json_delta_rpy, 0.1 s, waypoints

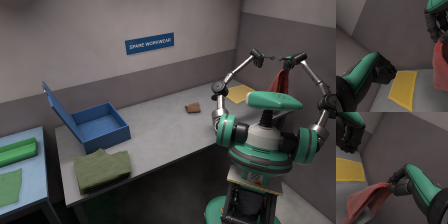R 720 -86 364, 37 6 -93, 91 17 38, 0, tips 16 40 124, 22 54 127, 5 52 124, -13 47 122, -27 48 109. L 727 85 362, 37 -5 -93, -92 12 -38, 0, tips 14 -43 123, 22 -51 126, 4 -50 126, -12 -51 122, -27 -53 110. Base. Camera -965 88 1003, 76 35 -55, 39 -92 -4

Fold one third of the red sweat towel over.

{"right": {"position": {"x": -0.3, "y": 0.5, "z": -0.7}, "rotation": {"roll": 0.0, "pitch": 0.0, "yaw": -0.5}, "thumb": {"thumb_x": 3.3, "thumb_y": 31.2, "thumb_z": -16.1}, "index": {"index_x": -3.2, "index_y": -21.2, "index_z": -9.4}, "middle": {"middle_x": 0.2, "middle_y": -6.8, "middle_z": -3.4}, "ring": {"ring_x": 0.0, "ring_y": 0.8, "ring_z": 0.0}, "little": {"little_x": 0.1, "little_y": 0.9, "little_z": 0.0}}, "left": {"position": {"x": 0.1, "y": 0.6, "z": -0.2}, "rotation": {"roll": 0.0, "pitch": 0.2, "yaw": 0.0}, "thumb": {"thumb_x": 1.0, "thumb_y": -1.0, "thumb_z": -0.6}, "index": {"index_x": 0.4, "index_y": 1.5, "index_z": 0.1}, "middle": {"middle_x": 0.2, "middle_y": 0.3, "middle_z": -0.7}, "ring": {"ring_x": 0.0, "ring_y": -0.1, "ring_z": 0.0}, "little": {"little_x": 0.0, "little_y": -0.1, "little_z": 0.0}}}
